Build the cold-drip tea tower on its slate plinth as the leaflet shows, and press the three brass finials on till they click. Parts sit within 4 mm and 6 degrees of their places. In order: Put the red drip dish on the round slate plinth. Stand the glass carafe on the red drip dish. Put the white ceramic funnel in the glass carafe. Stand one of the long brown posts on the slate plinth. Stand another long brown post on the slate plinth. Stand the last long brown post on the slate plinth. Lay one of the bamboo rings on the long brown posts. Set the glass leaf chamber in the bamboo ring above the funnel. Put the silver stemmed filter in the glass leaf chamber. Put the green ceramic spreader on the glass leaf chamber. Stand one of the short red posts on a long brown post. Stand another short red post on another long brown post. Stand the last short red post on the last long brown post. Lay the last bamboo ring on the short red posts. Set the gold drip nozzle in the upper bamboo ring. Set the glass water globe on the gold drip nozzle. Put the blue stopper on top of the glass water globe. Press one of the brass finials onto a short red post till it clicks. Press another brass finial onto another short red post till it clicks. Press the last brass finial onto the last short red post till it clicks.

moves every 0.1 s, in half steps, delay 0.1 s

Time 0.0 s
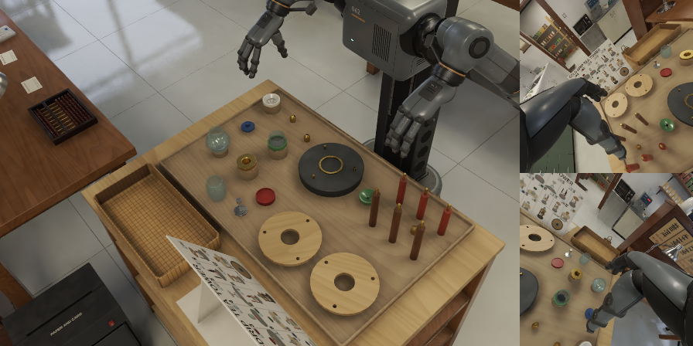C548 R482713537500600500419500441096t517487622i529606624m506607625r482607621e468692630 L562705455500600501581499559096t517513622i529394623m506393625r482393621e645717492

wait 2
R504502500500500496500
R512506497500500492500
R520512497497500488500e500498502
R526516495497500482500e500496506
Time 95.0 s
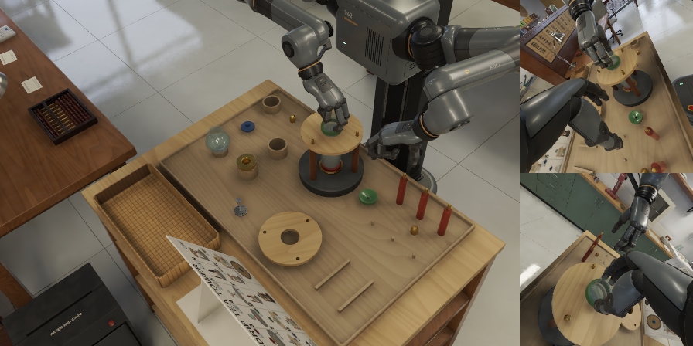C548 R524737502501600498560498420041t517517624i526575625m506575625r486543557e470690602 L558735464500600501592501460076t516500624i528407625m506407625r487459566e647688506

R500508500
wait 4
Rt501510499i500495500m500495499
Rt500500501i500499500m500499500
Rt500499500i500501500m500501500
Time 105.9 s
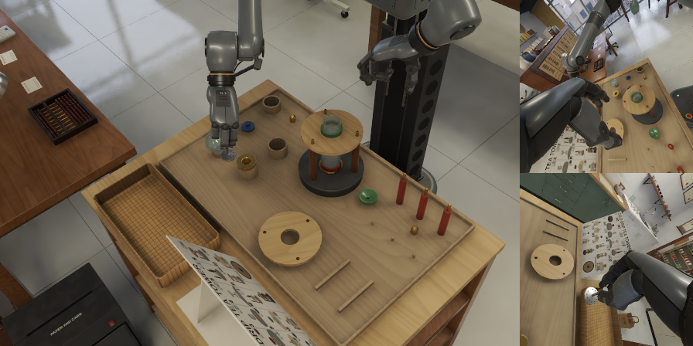C548 R458718470483598498511500401005t517534623i524555625m506556624r486542556e480657581 L547677466500600501585501448067t517496624i527411625m506412625r487459566e640633496

L424560496500536502500t500494500i500503500m500504500r500501500
R502498502 L446578491500536502500t500502500i500500499m500499501r500500501
R514496507500498500500 L471592485498536502500i500500499m500499500
R529492513500496500500 L493598484498536500500i500499500
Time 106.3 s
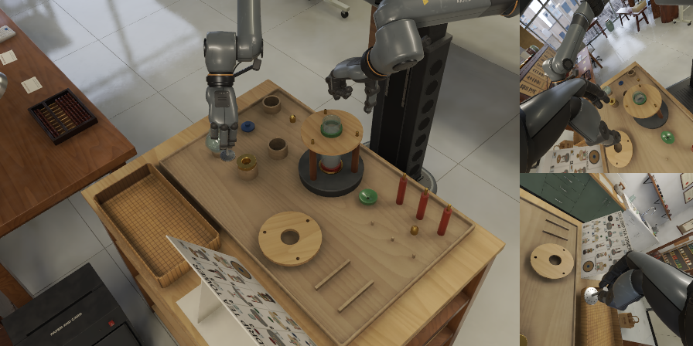C548 R458718470483599498511500401005t517534623i524555625m506556624r486542556e480657582 L530690465500600501568501427059t517491624i527414625m506415625r487460567e623639483

R551492526500494500500 L509600484500536500500
R572494539500492500500 L517600485500536500500
R586496546500490500500t501513496m500496498e470460541 L526598489500536500500e473528487
R594496548502488500500t501514496i499491497m500495498e478460539 L532598491500538500500
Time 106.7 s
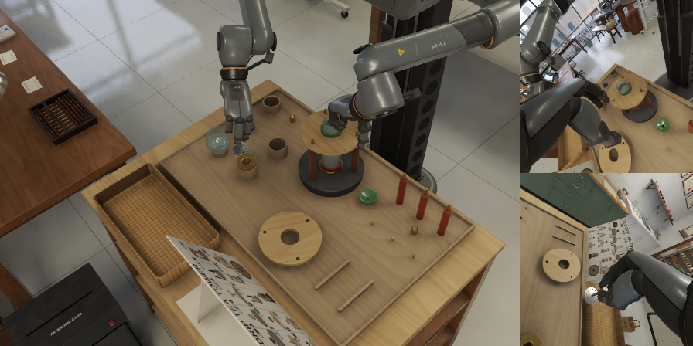C548 R468717475482598497516500401005t517534623i524555625m506556624r486542556e474652588 L531711461500600502546501411064t517493624i527413625m506413625r487460567e614647478

R598496549502486500500e482470535 L536596492500538502500
R598494549500488498500t502514496e485474529 L538598494500536500500
R596492548500488498500 L540598498498536500500
R596490548502486498500 L538596504498536500500
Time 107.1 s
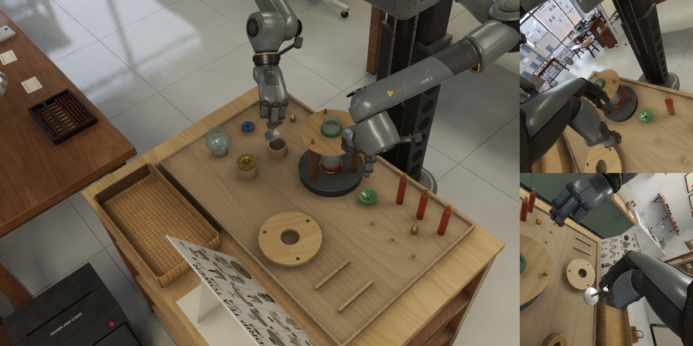C548 R489716486483598496524500403005t516534623i524555625m506556625r486542556e470645596 L538733459500600502520502402064t517493624i527413625m506413625r487460567e609654475

R598490547502486500500 L539596510500536500500
R596492546500488500500 L535594514500536500500
R592508542500490500500e502498498 L529594525500536500500
R582522536502492498500 L524592533498536500500e478540499
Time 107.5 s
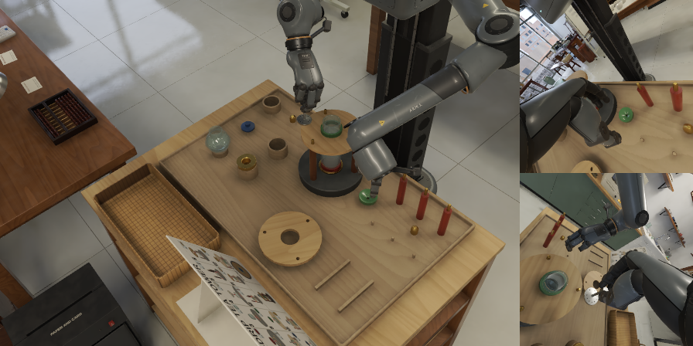C548 R512714497483598494535500406005t516534623i524555625m506556625r486542556e469643599 L548757462501600502489502401064t517493624i527413625m506413625r487460567e604666474

R563526527 L510584544498534500500e476534501
R539524518 L498570550500532500500e470534501
R516516509 L490550545500524500500
L488530533500516500500
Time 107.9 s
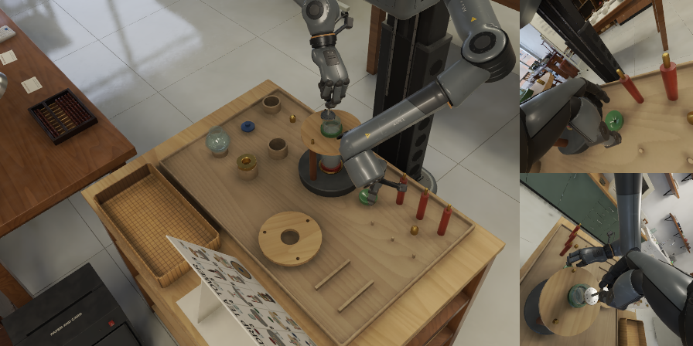C548 R524720502484599494537500407005t516534623i524555625m506556625r486542556e469646597 L549774471501600502465502407064t517493624i527413625m506413625r487460567e599673475

L493512514
Rt504514496 L498504504
hold
hold
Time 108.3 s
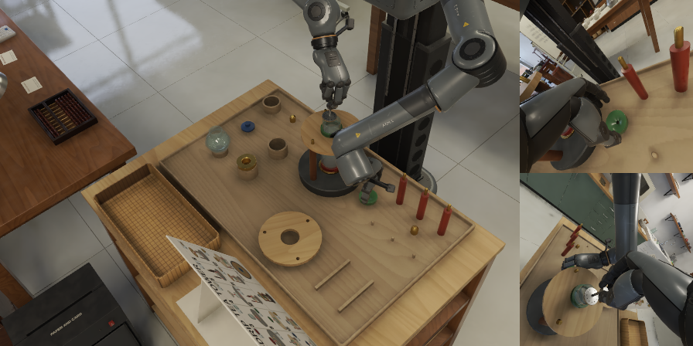C548 R524720502484599494537500407005t516534624i524555625m506556625r486542556e469646597 L548777474501600502460502408064t517493624i527413625m506413625r487460567e597674475

hold
hold
R500502500498500498500
R502506500498500494500
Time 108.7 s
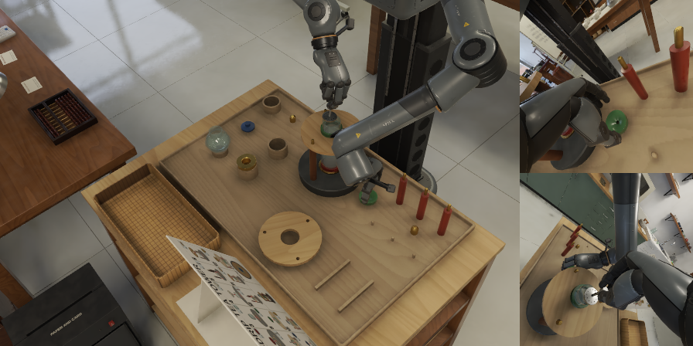C548 R524720502484599494537500407005t517534624i524555625m506556624r486542556e469646597 L548777474501600502460502408064t517493624i527413625m506413625r487460567e597674475

R502508498498500490500
R500508498498500490500
hold
hold
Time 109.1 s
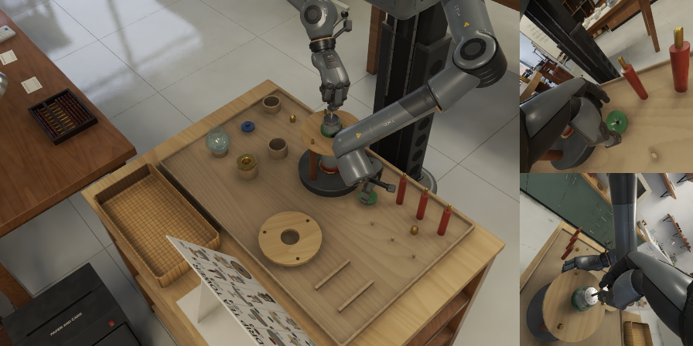C548 R524721502490599492537496407005t517534624i524555625m506556624r486542556e468649598 L548777474501600502460502408064t517493624i527413625m506413625r487460567e597674475

hold
hold
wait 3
R500506500 L500518500
R500514500 L500536500
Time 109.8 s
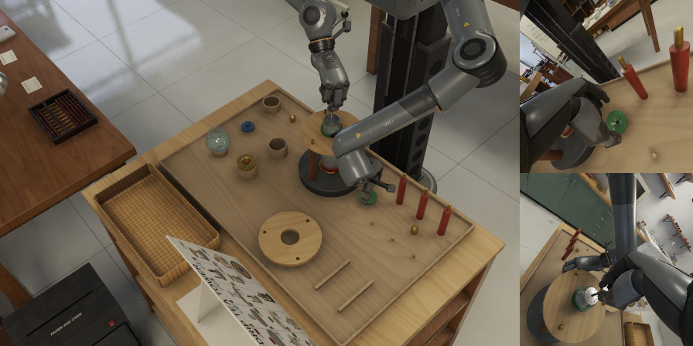C548 R524721502490599492537496407005t517534624i524555625m506556624r486542556e468649598 L548777474501600502460502408064t517493624i527413625m506413625r487460567e597675475

R500522500 L500540502
R498528500 L500534500
R498534502 L500520500
R500536502
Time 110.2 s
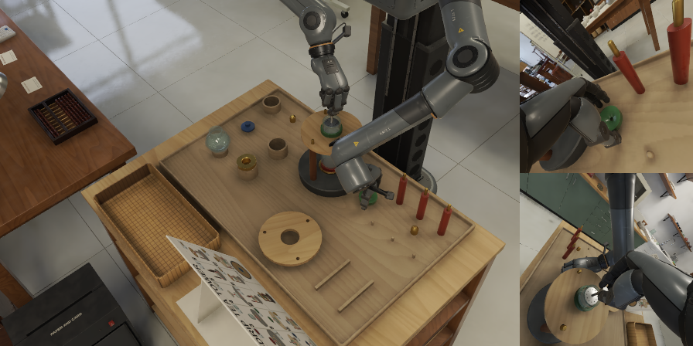C548 R524726502490599492537496407005t517534624i524555625m506556624r486542556e468653598 L548784474501600502460502408064t517493624i527413625m506413625r487460567e595679476

R502530502 L500500502
R502522500
R500514500
hold
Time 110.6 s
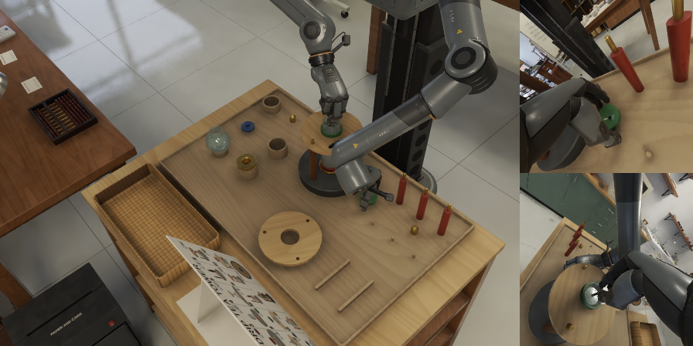C548 R524732502490599492537496407005t517534624i524555625m506556624r486542556e468658597 L548785474501600502460502408064t517493624i527413625m506413625r487460567e594680476

Rt502514496
hold
hold
Rt501507498i500495498m500497499 Lt500496500i500505500m500505500
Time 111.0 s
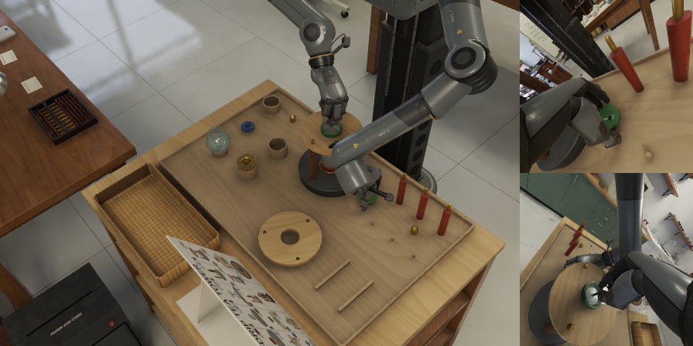C548 R524733502490599492537496407005t516534624i524555625m506556624r486542556e468658597 L548785474501600502460502408064t517493624i527413625m506413625r487460567e594680476

Rt501500500i500500501m500499500
Rt500499500i500501500m500501500 Lt500496500i500505500m500505500
Rt500499500i500501500m500502500 Lt500496500i500505500m500505500
Rt500498500i500504500m500503500 Lt500496500i500505500m500505500
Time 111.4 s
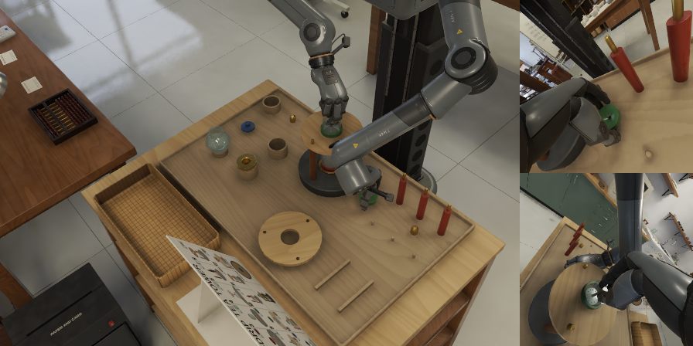C548 R524733502490599492537496407008t517532624i524556627m506557625r486542556e468658597 L548785474501600502460502408055t517490624i527418625m506418625r487460567e594680476

Rt500498500i500505499m500503500 Li500505500m500505500
Rt501492500i501513499m500508500r500499504 Lt500496500i500505500m500505500
Rt500490499i501513498m500509499r500498506 Lt500496500i500505500m500502500
Rt500489499m500507500r500498508 Lt500501500i500501500
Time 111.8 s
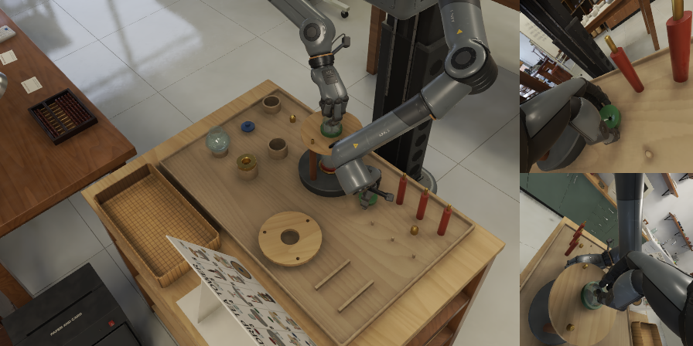C548 R524733502490599492537496407013t517530624i525559626m506561625r487542557e468658597 L548785474501600502460502408047t517487624i526423625m506423625r487460567e594680476

Rt500489500i501509500 Lt500494499i500502499m500503499r500500499
Rt500491500r500500504 Lt501488498i500505499m500506498r500500497
Rt500495500i500501500 Lt501483498i499507499m500507498
R500492500i500498500r500500502 L500490500m500507498r500500497
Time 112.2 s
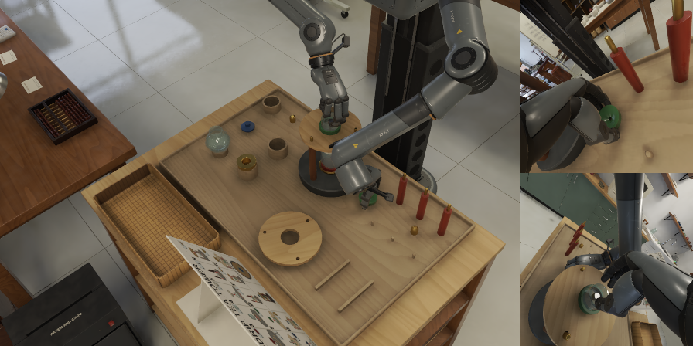C548 R524733502490599492537496407032t517520623i526570624m506568625r487540565e468658597 L548785474501600502460502408045t517486624i526424624m506424624r487459566e594680476

R500480500t500499500 L504474498t501484498i499509499m500509498r500500497
R488474499t500504501 L510452494r500500497
R472478493t500507501 L518430489r500500497
R447486490e496470510 L518410489r500500497e538438492
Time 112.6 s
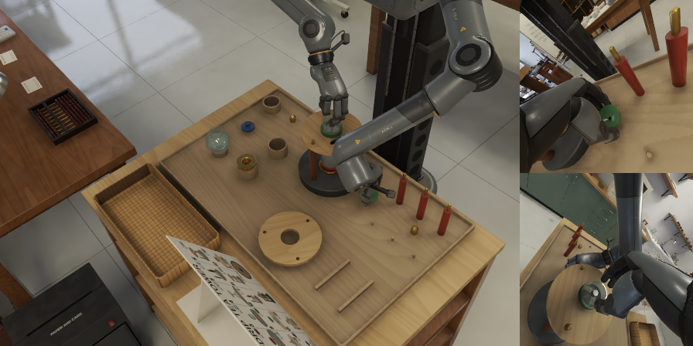C548 R522729501490599492537496407032t517520623i525568624m506568625r487540567e467655598 L549778473501600502460502408044t517485624i526425625m506424624r487459562e599674475

R419496490502500498500 L514400497e540434496
R402510495504500494500t500502500 L506394506r500499497e534438498
R398524505 L499394514
R407542514502500496500 L489396525500496498500
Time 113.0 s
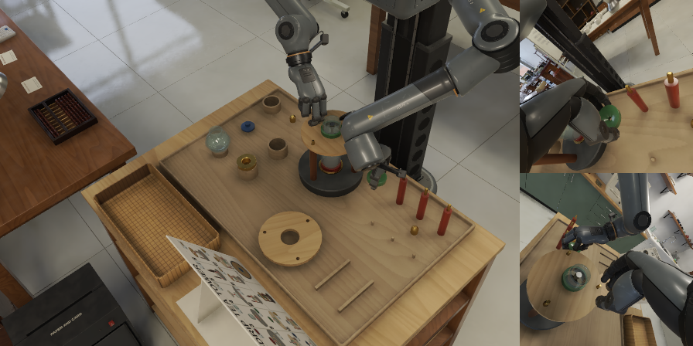C548 R508729499492600494537497407026t517525624i525568624m506568625r487540567e466649601 L552759472501600501460502408044t517485624i526425625m506424624r487459559e606663474

R413554518502500496500 L480398533500490498500r500499499
R419564520504500496500 L470406541502480500500
R423570518504500496500 L458416548502470500500
R425574514502500496500 L447430557502464500500
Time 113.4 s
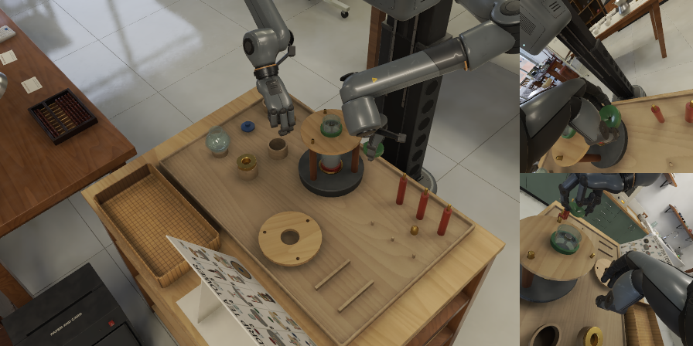C548 R488740503496600495537497407026t517525624i525568624m506568625r487540567e464652605 L547737479501600501468501405044t517485624i526425625m506424624r487458557e612653476

R424574512502500496500 L437446565502462500500e494480500
R424574510504500496500 L429470567500462500500e478492495
R426572505 L425496566500464500500e468508491
R440564503502498498500 L434516555502470502500e468518491
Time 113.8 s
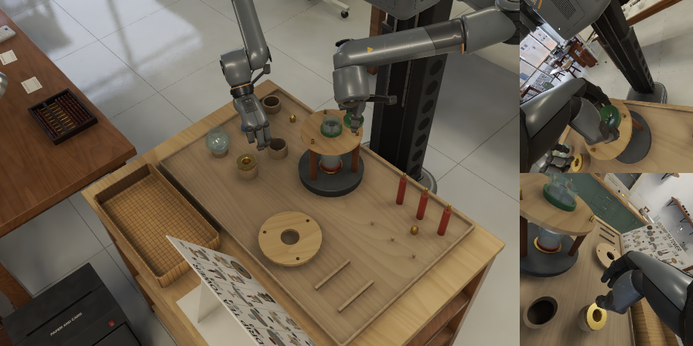C548 R472756505500600497536498407026t517525624i525568624m506568625r487540567e463664606 L534725492501600502495502400044t517485624i526425625m506424624r486458557e611649476

R458546500 L456526536502480502500e474516493
R476526499 L477524519500488502500
R492510498
L500502502
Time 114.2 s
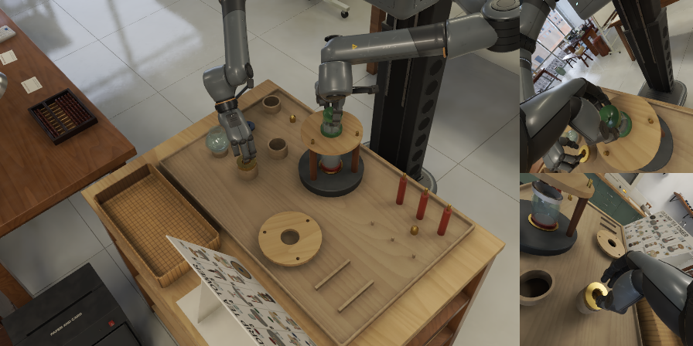C548 R462767506501600498537498407026t517525624i525568624m506568625r487540567e466677605 L524730501501600502511502401044t517485624i526425625m506424624r486458557e605652475

hold
hold
hold
Rt500498500i500502500m500503500 L498502500
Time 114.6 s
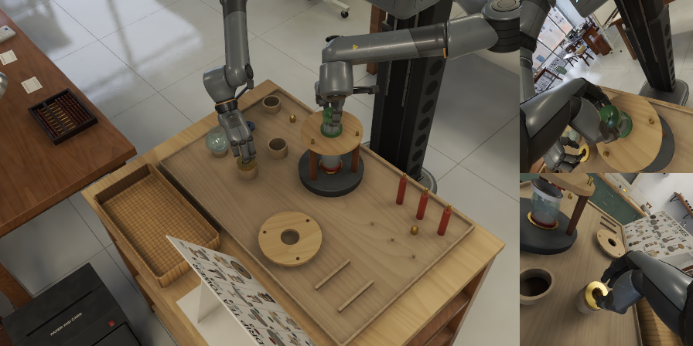C548 R463767506501600498537498407026t517525624i525568624m506568625r487540567e466677605 L524730501500600502512502401044t517485624i526425625m506424624r486458557e605652475

Rt500492500i501508500m500509500 L498504502502500498500
Rt500486500i501513500m500514500 L500506504
Rt500483500i502517500m500517500 L500506504500500498500
Rt500484500i501515500m500515500 L500508502
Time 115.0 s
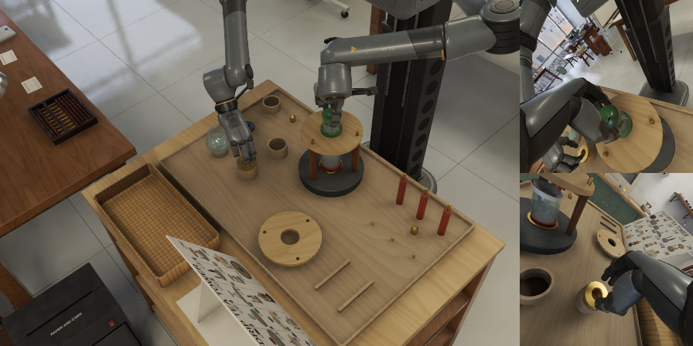C548 R462767505501600498537498407045t517516624i526578625m506578625r487540567e466677605 L523731501501600503512503401044t517485624i526425625m506424624r487458557e604653474

Ri501510500 L500512500
L500514500
L500512500
L500508500
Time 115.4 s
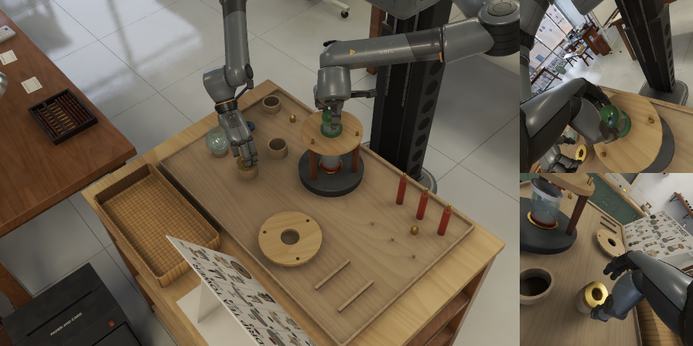C548 R462767505501600498537498407070t517503624i528590625m506590625r487540567e466677605 L523733501501600502512502401044t517485624i526425625m506424624r486458557e604654474

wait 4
Lt500492499i500504499m500504499
Lt500501500i500501500m500501500
Li500499500m500499500
Lt500501500i500498500m500498500
Lt500501500i500497500m500497500
Lt500502500i500497500m500497500
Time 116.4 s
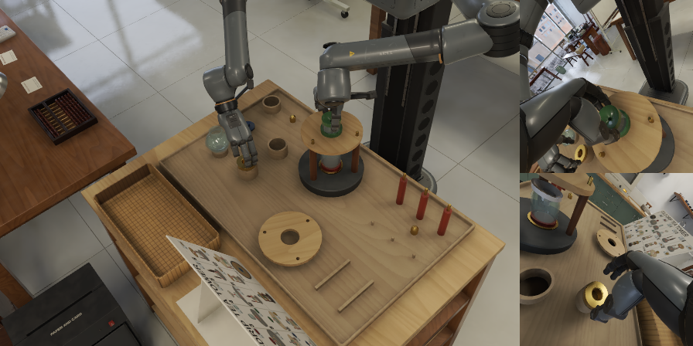C548 R462767505501600498537498407071t517503624i528591625m506590625r487540567e466677605 L523734501502600502512502401049t517488624i526423625m506422624r487458557e603655474

Lt500508500i501491500m500492500r500501504
Lt500506500i501491500m500492500r500501505
Lr500501505
Lr500501505
L500490500r500501505
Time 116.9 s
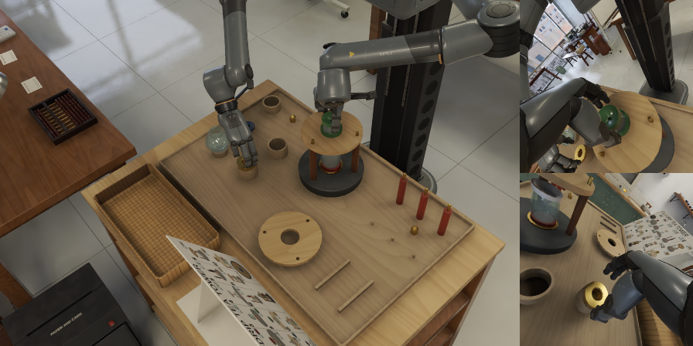C548 R462767505501600498537498407071t517503624i528591625m506590625r487540567e466677605 L523734501502600502512502401063t517494624i527414625m506414624r487459561e603655474

L500472500
L508462498
L522466495t500499500
L543472486
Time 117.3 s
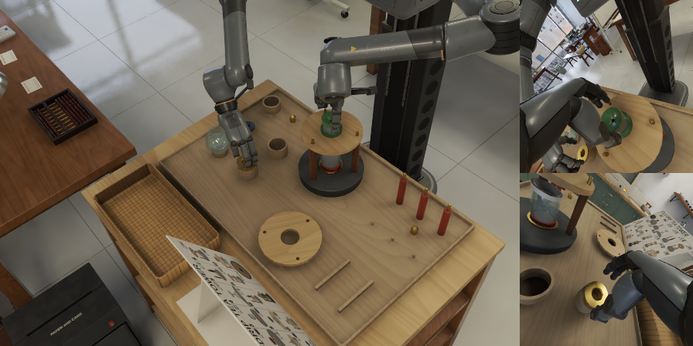C548 R462767505501600498537498407071t517503624i528591625m506590625r487540567e466677605 L524728501501600502512502401064t517494624i527413625m506413624r487460566e607652475

L567474469
L580486454
L586508446498500500500
L581530440
